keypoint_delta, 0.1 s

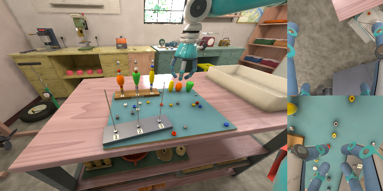R 160 163 387, 0 100 -1, -35 -1 -94, 29, tips 0 -22 123, 21 0 123, 0 21 123, -21 0 123. L -429 -63 117, 0 100 0, 85 0 53, 126, tips 0 73 123, 73 0 123, 0 -73 123, -73 0 123. Base. Head -32 34. Camera 340, 0 57 82, 100 0 0

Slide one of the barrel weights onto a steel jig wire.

R509511507499499506500500497t500500500i501500500m500501500r499500500 L500500500 B500500500 E500500
